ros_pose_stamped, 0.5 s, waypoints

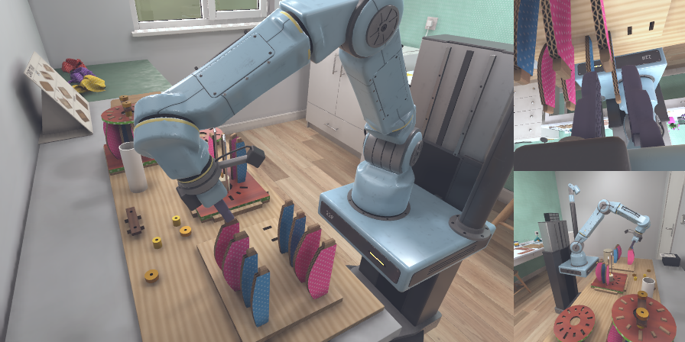R 535 68 188, -39 -1 -92, 1 -100 1, 18. Base. Camera 677 475 540, -38 -76 -53, -89 45 0
pose: {position: {x: 0.5347, y: 0.0682, z: 0.1880}, orientation: {x: 0.979, y: 0.002, z: -0.202, w: 0.004}}
gripper: {position: 0.0179}
base: {forward: 0.0000, left: 0.0000, turn_left: 0.000}

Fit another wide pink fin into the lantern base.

pose: {position: {x: 0.5337, y: 0.0675, z: 0.1438}, orientation: {x: 0.980, y: -0.001, z: -0.201, w: 0.003}}
